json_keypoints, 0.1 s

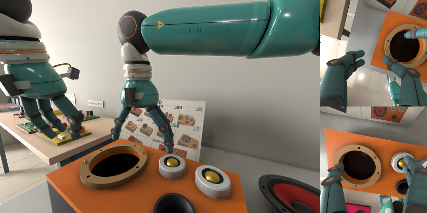R 448 81 170, 9 1 -100, -18 -98 -3, 126, tips 0 -76 144, 12 73 146, -12 75 146. L 412 249 201, 32 1 -95, -15 -99 -6, 39, tips 0 29 146, 12 -28 147, -12 -28 147. Base. Camera 200 9 293, 98 9 -15, 10 -100 0
{"right": {"points": [437.6, 79.4, 289.3, 461.8, 152.7, 172.0, 434.9, 9.2, 167.7], "thumb": [0.0, -75.8, 144.4], "index": [11.5, 73.2, 145.6], "middle": [-11.5, 74.8, 145.7]}, "left": {"points": [374.3, 247.5, 314.7, 407.9, 220.0, 199.0, 416.7, 278.6, 202.8], "thumb": [0.0, 28.7, 145.8], "index": [11.5, -27.8, 146.8], "middle": [-11.5, -28.0, 146.9]}, "base": [0.0, 0.0, 0.000]}

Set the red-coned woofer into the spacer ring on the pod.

{"right": {"points": [439.7, 51.5, 291.7, 458.9, 123.4, 175.1, 454.1, -14.0, 170.7], "thumb": [0.0, -69.8, 145.4], "index": [11.5, 60.2, 146.6], "middle": [-11.5, 63.8, 146.7]}, "left": {"points": [383.7, 220.0, 312.4, 413.5, 189.5, 196.4, 431.4, 246.1, 201.4], "thumb": [0.0, 28.8, 145.8], "index": [11.5, -27.9, 146.7], "middle": [-11.5, -28.1, 146.8]}, "base": [0.0, 0.1, 0.000]}
